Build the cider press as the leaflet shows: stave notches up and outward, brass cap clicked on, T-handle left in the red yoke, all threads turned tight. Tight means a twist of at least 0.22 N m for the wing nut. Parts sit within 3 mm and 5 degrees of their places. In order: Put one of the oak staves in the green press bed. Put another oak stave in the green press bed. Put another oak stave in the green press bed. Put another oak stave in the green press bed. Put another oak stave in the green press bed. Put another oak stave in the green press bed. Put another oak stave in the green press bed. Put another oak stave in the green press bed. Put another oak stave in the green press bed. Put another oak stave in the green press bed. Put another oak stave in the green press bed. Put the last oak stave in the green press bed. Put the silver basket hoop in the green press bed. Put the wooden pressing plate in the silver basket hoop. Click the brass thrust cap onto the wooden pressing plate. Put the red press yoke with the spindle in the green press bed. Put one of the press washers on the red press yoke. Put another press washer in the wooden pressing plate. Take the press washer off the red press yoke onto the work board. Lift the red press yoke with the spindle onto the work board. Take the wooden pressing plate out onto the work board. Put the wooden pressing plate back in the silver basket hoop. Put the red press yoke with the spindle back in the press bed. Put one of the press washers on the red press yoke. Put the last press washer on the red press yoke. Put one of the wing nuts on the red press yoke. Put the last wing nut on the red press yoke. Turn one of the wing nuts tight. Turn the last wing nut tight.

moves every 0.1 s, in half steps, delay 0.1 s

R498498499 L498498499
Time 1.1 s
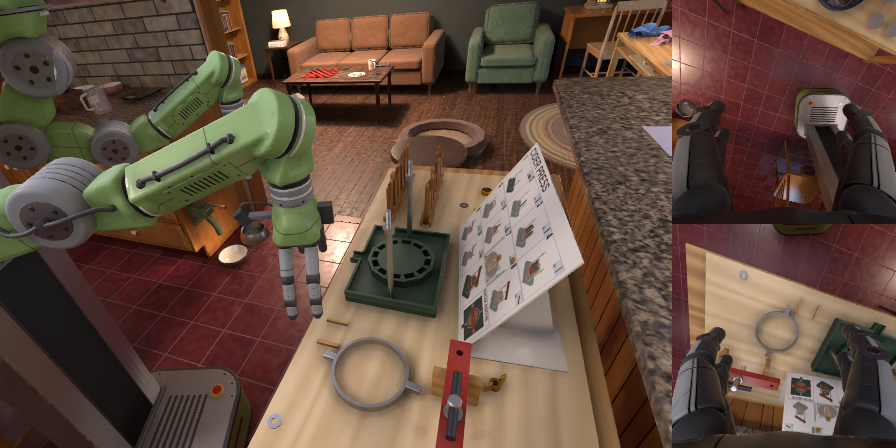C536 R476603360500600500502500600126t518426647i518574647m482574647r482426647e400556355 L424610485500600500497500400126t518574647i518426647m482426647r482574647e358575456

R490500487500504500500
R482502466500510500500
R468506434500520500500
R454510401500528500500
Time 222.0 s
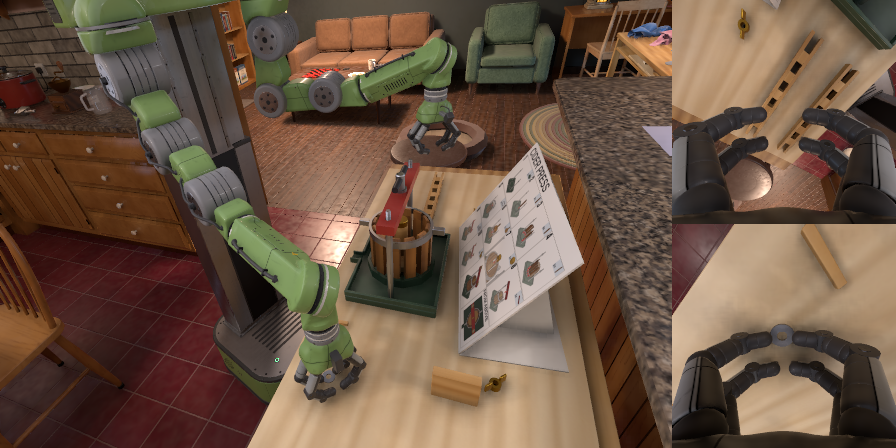C536 R479665349502600496587500549019t518481631i518516631m482513630r482488630e427589409 L556620499500600500402500478034t518525631i518475630m482475631r482525631e484576520

Rt500501499i500498499
R497498501t500501500i500499500
Rt500499500i500501500
R497492501i500502500m500502500r500498500
R497472501t500497500i500503500m500503500r500497500
R497448501t500495500i500505500m500508500r500492500
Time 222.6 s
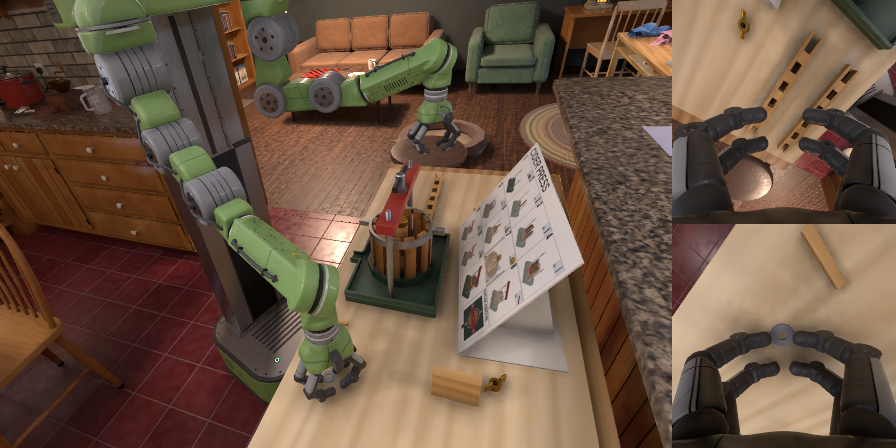C536 R479664349502600496587500549021t518480631i518517631m482514630r482487630e427589409 L556620499500600500402500478034t518525631i518475630m482475631r482525631e484576520

R497434501t500494499i500508499m500511500r500489500
R499434502t500497499
R499458502
R497484501502500501500i500501500
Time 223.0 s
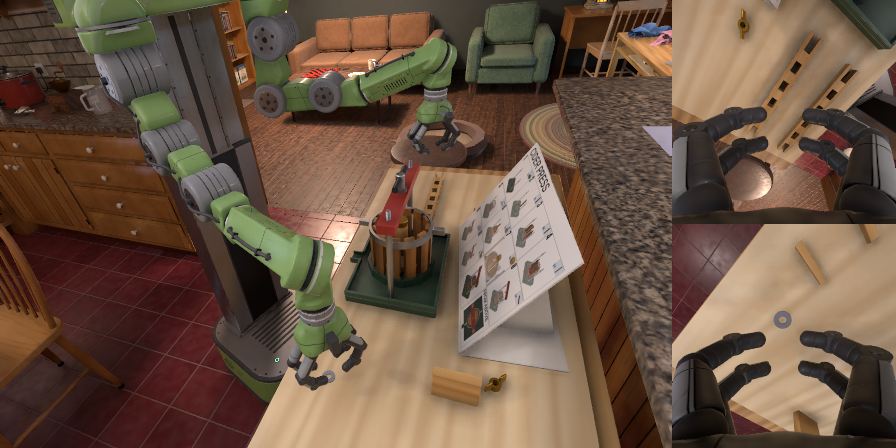C536 R479651349503600496587500549034t518475630i518525631m482524630r482476630e426588410 L555620499500600500402500478034t518525631i518475630m482475631r482525631e484576520

hold
hold
hold
hold
Rt500498502i500502502m500502502r500498502
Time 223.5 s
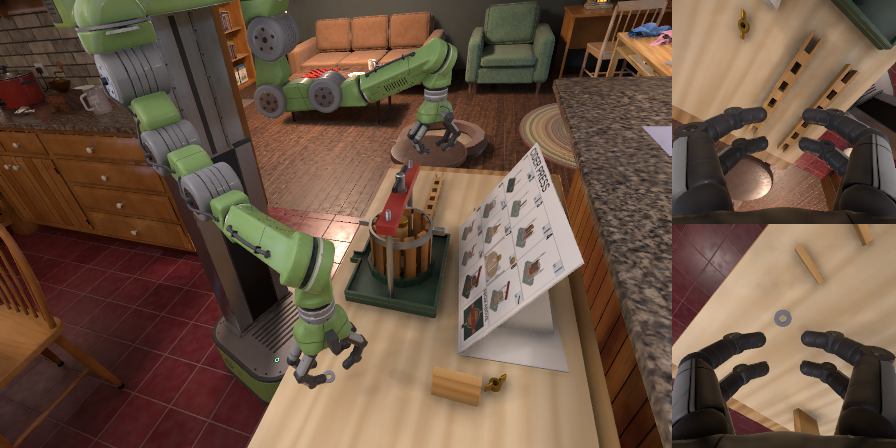C536 R479651349502600497587500549034t518475630i518525631m482525630r482475630e426587409 L556620499500600500402500478034t518525631i518475630m482475631r482525631e484576520

Rt500489510i500512510m500512511r500488511
Rt500474516i500530516m500530517r500470517
Rt500460513i500537513m500536513r500463513
Rt500468506i500531506m500530506r500469506
Rt500480500i500521500m500521500r500479500
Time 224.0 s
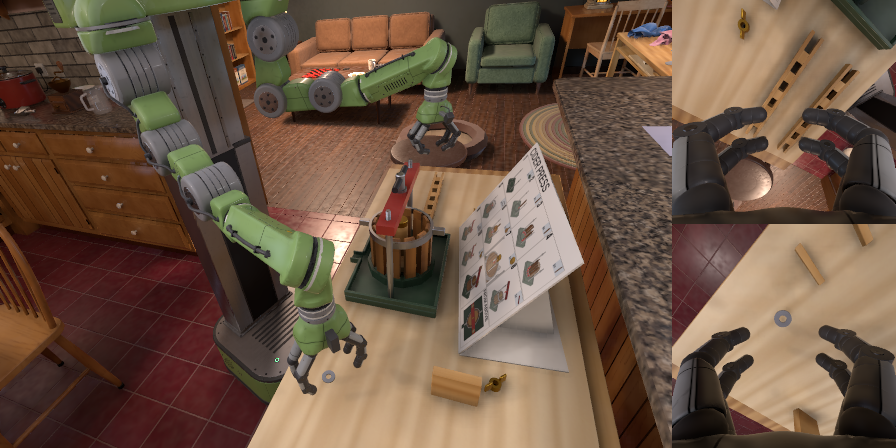C536 R479651349502600497587500549090t518447647i518553647m482553647r482447647e426587409 L556620499500600500402500478034t518525631i518475630m482475631r482525631e484576520

Rt500491499i500510499
hold
hold
R510484513500506500500t500509500i500495500m500494500r500506500
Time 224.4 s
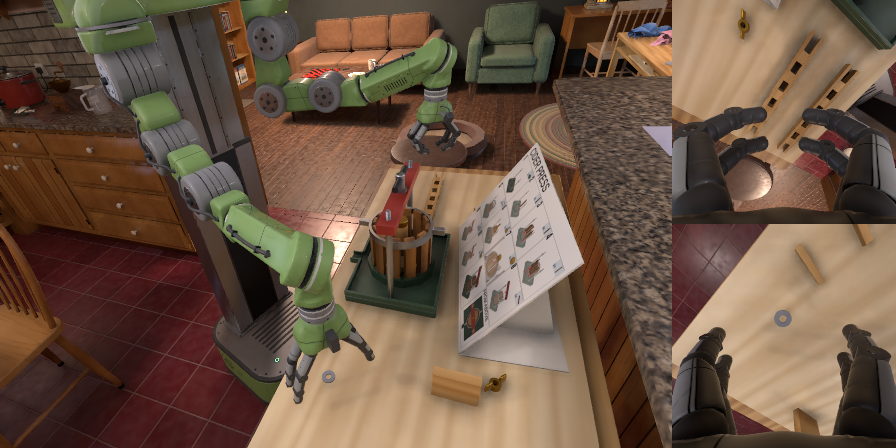C536 R479651349502600497587500549126t518426647i518574647m482574647r482426647e426587409 L556620499500600500402500478034t518525631i518475630m482475631r482525631e484576520

R522466529500514500500t500512500i500489500m500488500r500511500
R539442550500526500500t500511499i500489499m500489499r500511499e520482520
R550424566500534500500t500508499i500489499m500490499r500510499
R559412574500536500500t500506500i500489500m500489500r500511500
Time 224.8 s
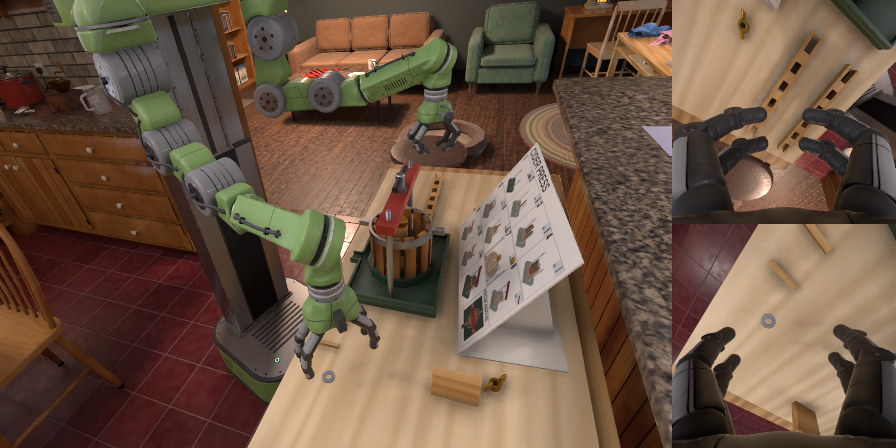C536 R485643356502600496593500538107t518439647i518562647m482562647r482438647e428586412 L556619499500600500402500478034t518525631i518475630m482475631r482525631e484575520

R559412580502538501500t500505500i500488500m500488500r500512500
R561410579504538502500t500505500i500487500m500488500r500512500
R560410581504538500500t500506500i500488500m500488500r500512500
R558412582504536500500t500507500i500488500m500488500r500512500
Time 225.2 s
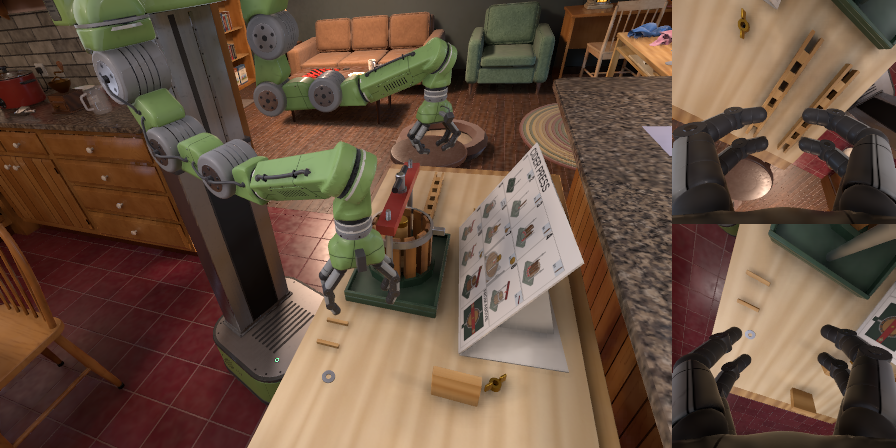C536 R498625372501600497599500512085t518446647i518547646m482548647r482452647e435580418 L556620499500600500402500478034t518525631i518475630m482475631r482525631e484575520

R552412586504534500500t500508500i500488500m500488500r500512500
R547414593502530501500t500509500i500495500m500495500r500505500
R542416597502526501500t500509500i500495500m500495500r500505500
R539420600502524501500t500509500m500496500r500504500
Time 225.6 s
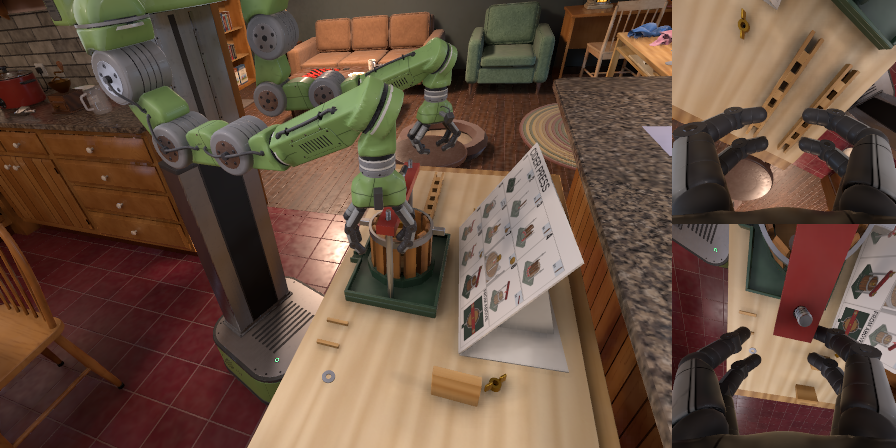C536 R509608390500600498599500489064t518457647i518536647m482537647r482463647e443570424 L556620499500600500402500478034t518525631i518475630m482475631r482525631e484575520

R536424601503522499500t500503499i500495499m500495499r500505499
R535428603503520499500t500514497i500477494m500477494r500523494
R534436602504520500500t500504500i500499500m500499500r500501500
R530454590503518499500t500510499i500491499m500491499r500509499
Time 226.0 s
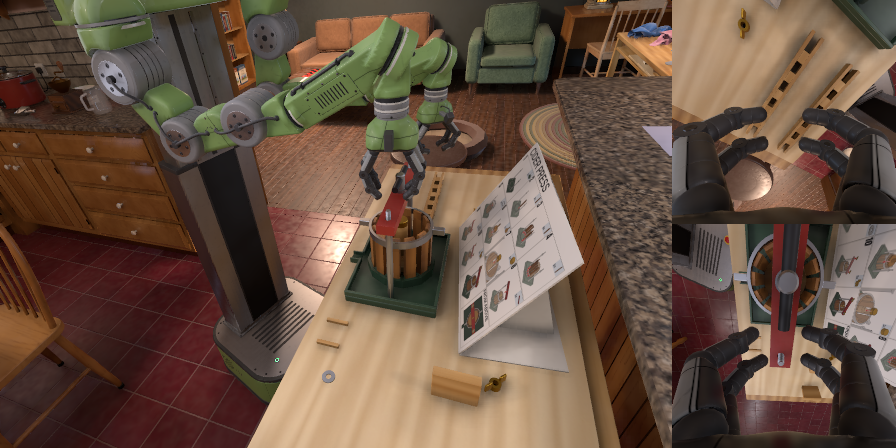C536 R517593410500600499596499473038t518469645i518523644m482523644r482477644e448560433 L556620499500600500402500478034t518525631i518475630m482475631r482525631e484575520

R522478573502514501500t500497502i500511503m500511503r500489503
R512506547502508501500t500497501
R505524524
R499522506501502498500
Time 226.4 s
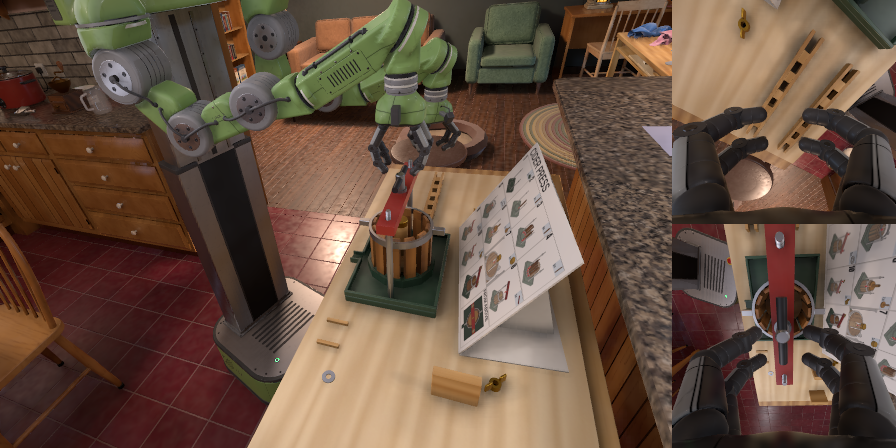C536 R522590424499600500594501465047t518468647i518531647m482531647r482469647e452554440 L556620499500600500402500478034t518525631i518475630m482475631r482525631e484575520

hold
hold
hold
hold
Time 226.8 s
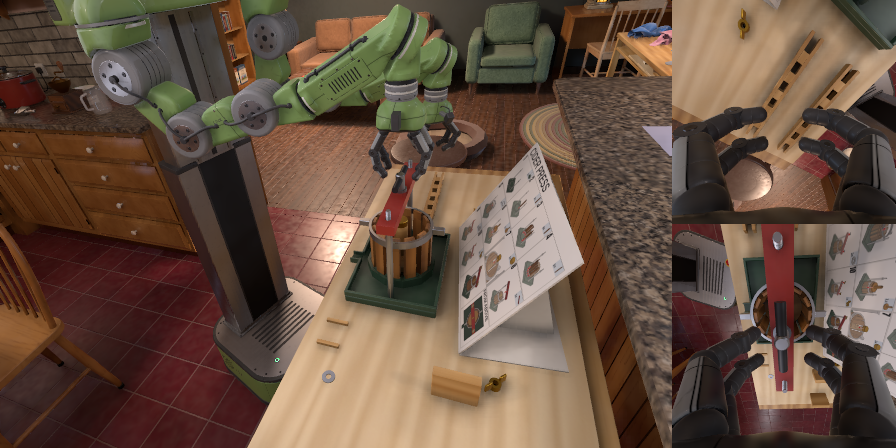C536 R523592424500600500593500464050t518467647i518533647m482533647r482467647e452557440 L556620499500600500402500478034t518525631i518475630m482475631r482525631e484575520

hold
R494500499
hold
hold
hold
